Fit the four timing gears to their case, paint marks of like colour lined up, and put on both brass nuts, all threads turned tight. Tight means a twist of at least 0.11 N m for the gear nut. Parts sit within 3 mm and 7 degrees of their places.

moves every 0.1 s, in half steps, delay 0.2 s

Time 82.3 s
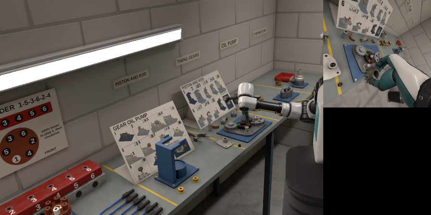C522 R602673635520598501518495598029t515527624i524571625m506571625r489543556l478542551e658649576

R527502588503550498500
R519516564503546498500t502531489i497483495
R504534521502530499500
R494546487
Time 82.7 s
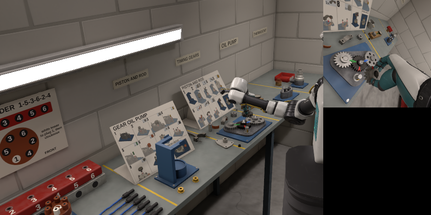C522 R607675653520598495549494587029t515527624i524571625m506571625r489543556l478542551e640648577

R493546478
R499534488
R502516496
R501502497
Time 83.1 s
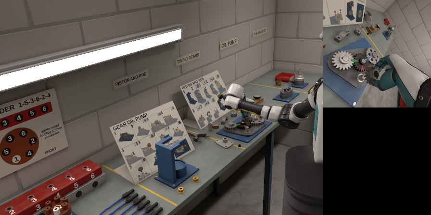C522 R606684651520598494554494584029t514527625i523571625m506571625r489543556l478542551e637652574

hold
hold
hold
hold
hold
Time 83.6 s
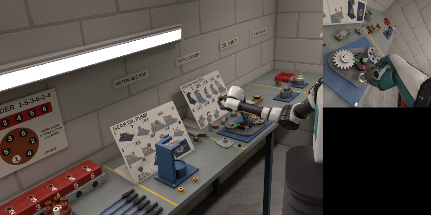C522 R606685651520598494554494584029t514527625i523571625m506571625r489543556l478542551e637652574

R503492498
hold
R502492496
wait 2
R501506497
R499518496
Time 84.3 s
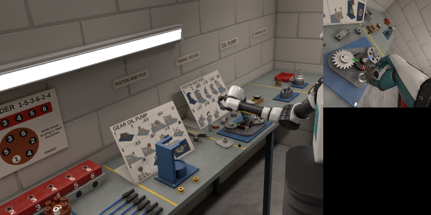C522 R606685651520598494554494584029t514527625i523571625m506571625r489543556l478542551e638652574

R499528496
R501526497
R501524497
R501520497
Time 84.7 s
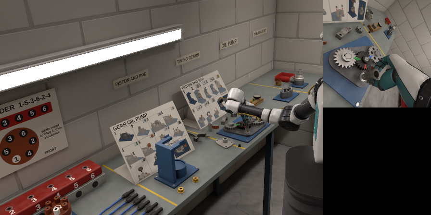C522 R606690651520598494554494584029t514527625i523571625m506571625r489543556l478542551e637654572

R501520497
R501518497
R499510496
hold
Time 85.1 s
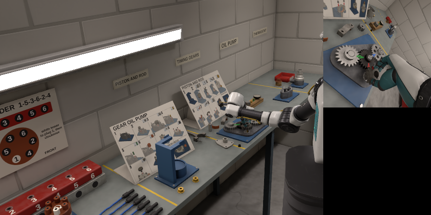C522 R606696651520598494554494584029t514527625i523571625m506571625r489543556l478542551e636655571

hold
hold
R501502497
R501508497
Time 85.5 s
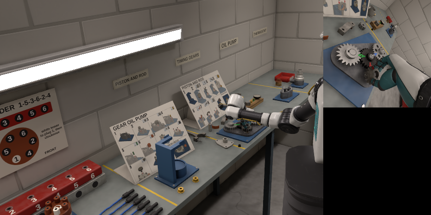C522 R606697651520598494554494584029t514527625i523571625m506571625r489543556l478542551e636655571

R499510496
R499510496t502523492i499487496m500489496
Rt500508498i499495499m500496499
Rt500499500i500501500m500501500
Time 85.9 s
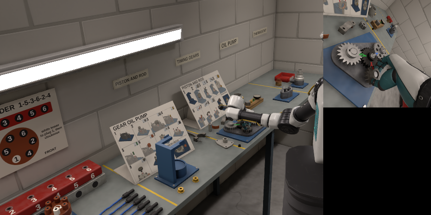C522 R606699651520598494554494584029t514527625i523571625m506571625r489543556l478542551e635656570

Rt500496500i499503500m500502500
Rt500495500i500504500m500504500
R501494497t501490500i500507500m500507500r500498504l501498503
Rt501493500m500506499r500499503l500499503
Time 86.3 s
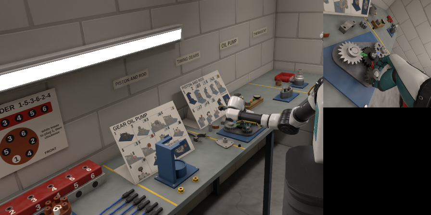C522 R606700651520598494554494584036t514523624i523575625m506575626r489543556l478542551e635656570

Rt501496500i500499500m500501500r500498507l500499504
R502492499m500497500r500499504l500499502
R501474497r500500504l501498504
R497448495503500501500t500501500r500500502
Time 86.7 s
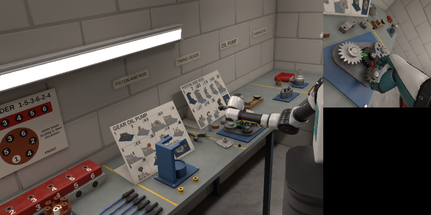C522 R606699651520598494554494584046t515517625i523577625m506578625r490541562l478540555e635656570

R483424485511498509500r500500502l501499503
R468412473519496518500r500500502
R453412462527494526500r500500502l500500502
R442418457532494529500r500499501
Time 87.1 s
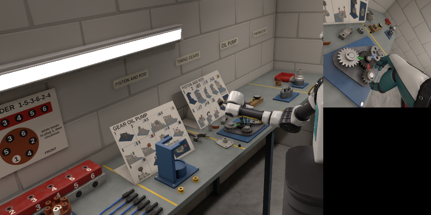C522 R602687649514599501553491584044t515517625i523576625m506577625r490541565l479539559e640655571

R437422453534494533500
R436426454534492533500
R437428456535492532500
R434428455535492532500
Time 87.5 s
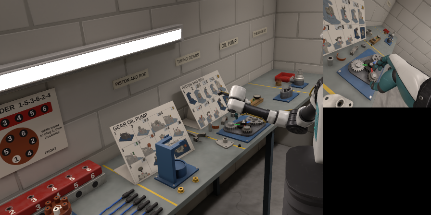C522 R589671641492597525552483584044t515517625i523576625m506577625r490540566l478539560e645658569

R436428454535492532500
R433426453537492533500
R434428455538494532500
R435430457537494531500
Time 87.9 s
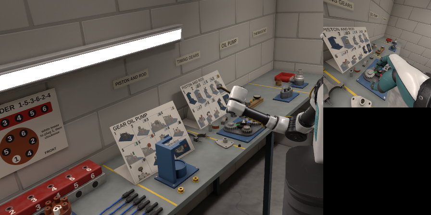C522 R575656633470583547552473581044t515517625i523576625m506577625r490540566l478539560e639664561

R439436459536494529500
R447444463531494525500
R467464476520496516500
hold
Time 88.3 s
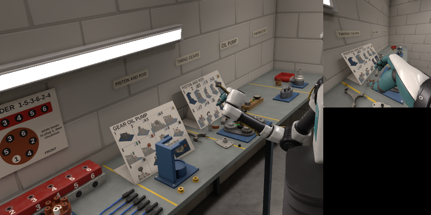C522 R562642626453561564556465575044t515517625i523576625m506577625r490540566l478539560e629670550

hold
hold
hold
hold
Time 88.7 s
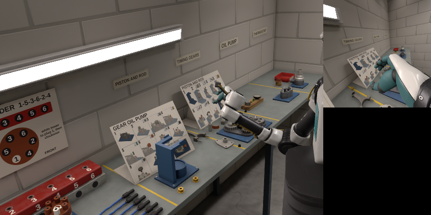C522 R560640625451558565556463574044t515517625i523576625m506577625r490540566l478539560e628670548

R498498497
hold
hold
hold
B498502504
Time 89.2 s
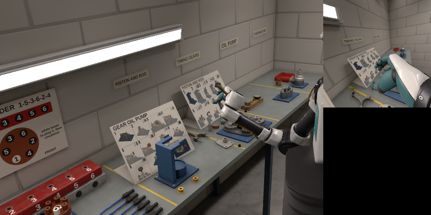C522 R560641625451558565556463574044t515517625i523576625m506577625r490540566l478539560e628670548

B494506517
B487512536
B480518552
B475522563
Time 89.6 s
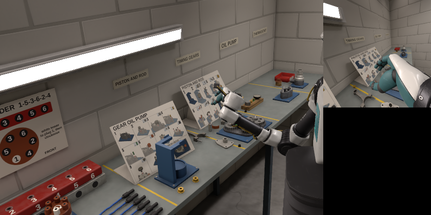C522 R554641619448558562552464577044t515518625i523576625m506577625r490540566l478539560e625670545

B473524568
B474523566
B478520556
B483515543
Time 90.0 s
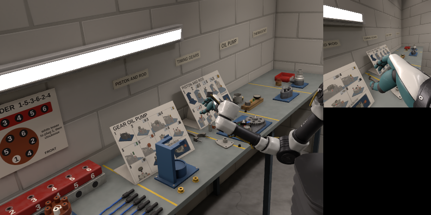C522 R533640585436558551536463586044t515518625i523576625m506577625r490540566l478539560e618670530

B491508524
hold
hold
R496500499500500500500
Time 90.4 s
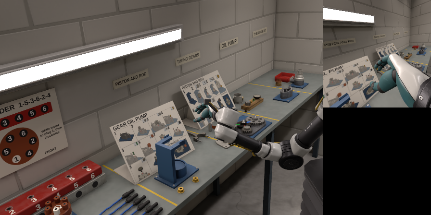C522 R528640575433558547530463588044t515518625i523576625m506577625r490540566l478539560e616670523

hold
hold
hold
hold
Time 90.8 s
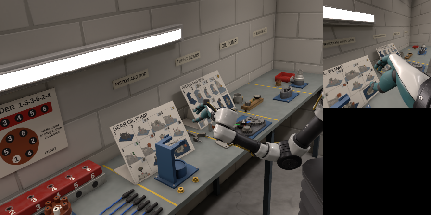C522 R527641575433558547530463588044t515518625i523576625m506577625r490540566l478539560e616670523

hold
hold
hold
R510514485498494484500
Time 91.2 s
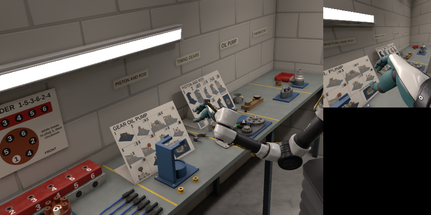C522 R528641575433558547530464588044t515518625i523576625m506577625r490540566l478539560e616670523

R519534472495488468500t501508499i500496500m500496499r500500499l501500499
R526554459491482453500t500503500i500497500m501496500r500501500l501500500
R529562456487478447500t501511498i500494499m500494499r500500499l501501499
R529568455484476444500t500499500i500499500m500499500r500500501l500501500
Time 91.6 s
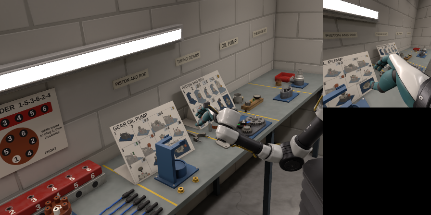C522 R531648571443571540516462591036t515522624i523573625m506574625r490540565l479539559e618672521

R529570455482474445500i500501500
R529568455479472448500t499495501l500500501
R529572455477470448500
R519576455476468451500
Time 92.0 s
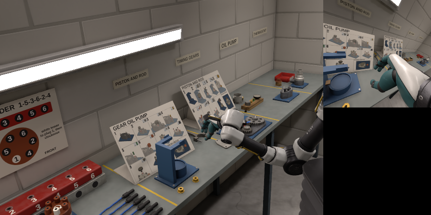C522 R538664561469593521486473595036t515522624i523573625m506572625r490540566l479540560e620674517

R503582460475470455500
R473578472481478468500
R446572484488488480500
R430560495496494493500
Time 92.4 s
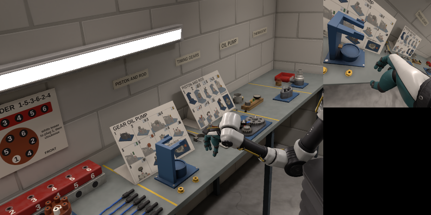C522 R539681553496600502462497593037t515521624i523573625m506573625r490540566l479539560e618674515

R429550499499498498500
R438536503
R455524502
R477510500
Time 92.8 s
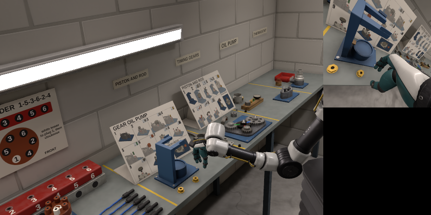C522 R525692552501600500460501592037t515521624i523573625m506573625r490540566l479539560e608671511

hold
hold
hold
hold
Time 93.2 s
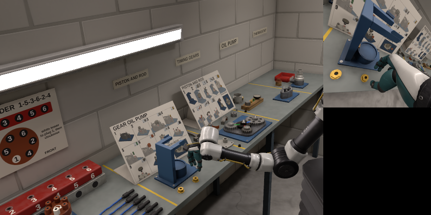C522 R522694553500600500460500592037t515521624i523573625m506573625r490540566l479539560e606670510

hold
hold
R502496499
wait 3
R496520495500494500500
R493542490500488500500
R495554489500488500500
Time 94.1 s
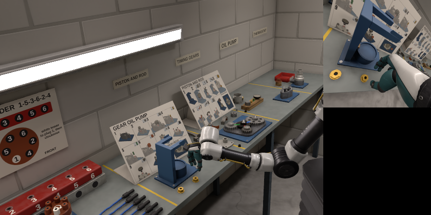C522 R522695553500600500459500591037t515521624i523573625m506573625r490540566l479539560e607670510

R495550491501490502500
R498544494
R501536496
R501518498
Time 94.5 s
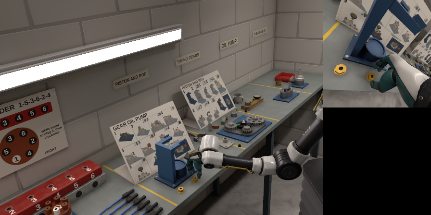C522 R521707551500600500453500588037t515521624i523573625m506573625r490540566l479539560e609672508

R501504498
hold
hold
hold
Rt500506500i500496500m500496500
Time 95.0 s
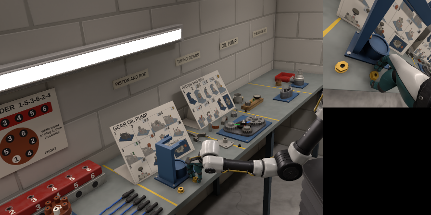C522 R521709551500600500453500588037t515521624i523573625m506573625r490540566l479539560e610672508

hold
Rt500505500i500496500m500496500
Rt500505500i500495500m500496500
Rt500504500m500496500
Rt500504500i500495500m500496500
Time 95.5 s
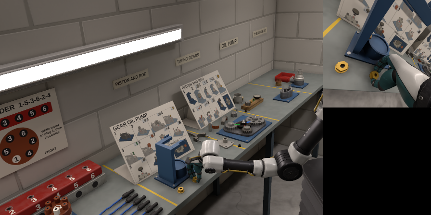C522 R521709551500600500453500588025t515527624i523568625m506568625r490540566l479539560e610672508

Rt500502500i500495500m500496500
Rt500502499i500499500m500499500
Rt501508498i500498499m500498499r500500498l500500498
Rt501514496i499496498m500496498r500500497
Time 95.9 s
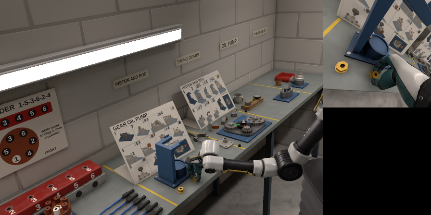C522 R521709551500600500453500588021t515528625i524564626m506564625r490540566l479539560e610672508

Rt501515496i499494498m500495498r500500497l501500497
Ri499492498m500494498r500500497
Rr500500497l501501497
Rr500500497
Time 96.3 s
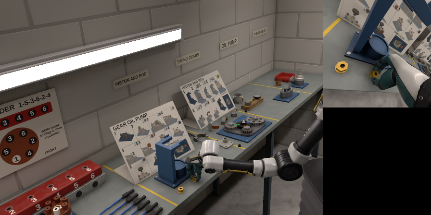C522 R521709551500600500453500588018t515532624i524565625m506564625r490540563l479539557e610672508

Rt502512496r500500497l500500498
R501490498r500501497l500500498
R501480498
R502462499t503512497r500501498l500501498
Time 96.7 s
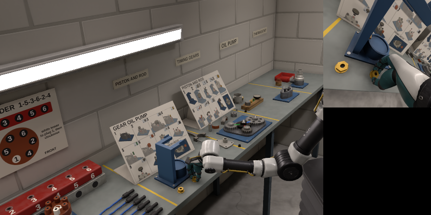C522 R521709551500600500453500588017t514532624i524565625m506563625r490540559l479540554e610672508

R502448499
R512438499
R532440495r500501499l500501499
R555440495
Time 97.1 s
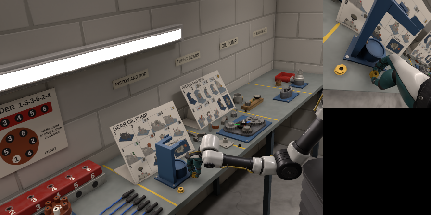C522 R522699551499600500453500588017t515532624i524565625m506563625r490541557l478541552e609672509

R573440494
R578434505500494500500i498491497r499501499
R576428520499486498500
R554426543499474498500
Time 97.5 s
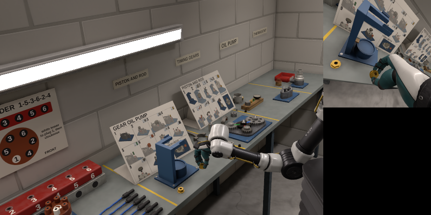C522 R534689551499600500452499587017t515532624i524565625m506563625r490542557l478542551e618674514

R524434562499462498500
R500442575500456500500
R491448573500458500500
R489454563498462501500
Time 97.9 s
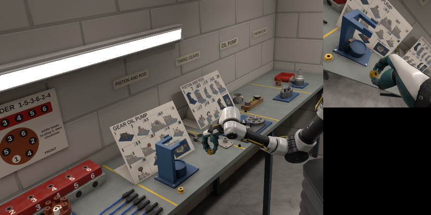C522 R541676563500600500432500574017t515532624i524565625m506562625r489542556l478542551e629665541

R489460551498468501500
R491470536500478500500
R496484516501490502500
hold
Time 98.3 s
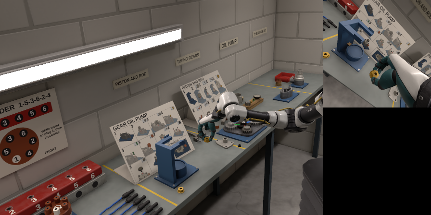C522 R539668574500600500417501556017t515532624i524565625m506562625r489542556l478542551e636646560

R499496498
hold
hold
hold
R499498498
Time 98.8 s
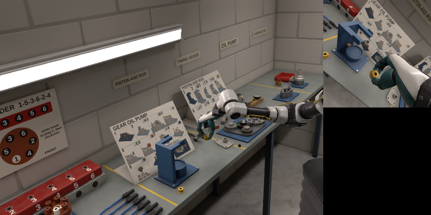C522 R539668575499600500417500556017t515532624i524565625m506562625r489542556l478542551e637644562

hold
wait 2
B500499498
B500494492
R499496498 B501485481
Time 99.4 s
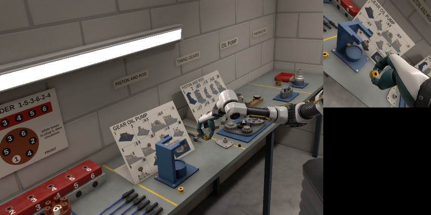C522 R539668575499600500417500556017t515532624i524565625m506562625r489542556l478542551e637645562

B502476469
B502468458
B502461448
B502455441
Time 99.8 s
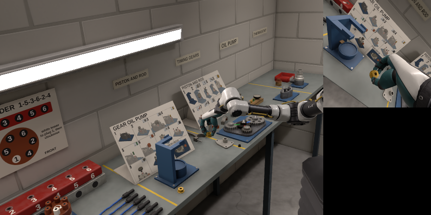C522 R547668588500600500421500561017t515532624i524565625m506562625r489542556l478542551e646644571

B501451436
B501449433
B501449432
B501450433
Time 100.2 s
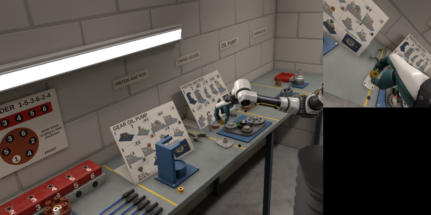C522 R573668622500600500432500573017t515532624i524565625m506562625r489542556l478542551e669645588

B501452437
B502457443
B502463451
B501471461
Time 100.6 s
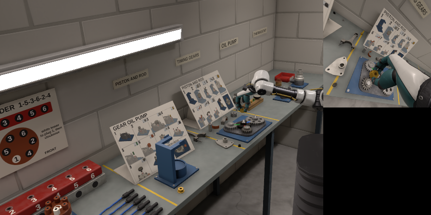C522 R608668652499600500447500585017t515532624i524565625m506562625r489542556l478542551e695645601

B501478471
B501487483
hold
hold
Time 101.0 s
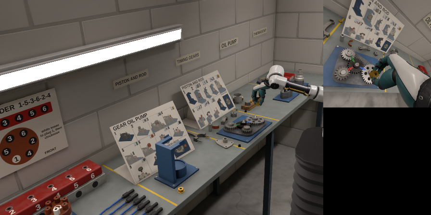C522 R630668666499600500456500590017t515532624i524565625m506562625r489542556l478542551e709645606

hold
hold
hold
hold
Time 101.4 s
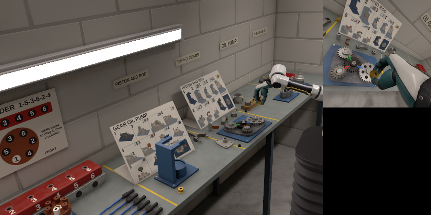C522 R630668666499600500456500590017t515532624i524565625m506562625r489542556l478542551e709645606

hold
hold
hold
R497496506500488500500
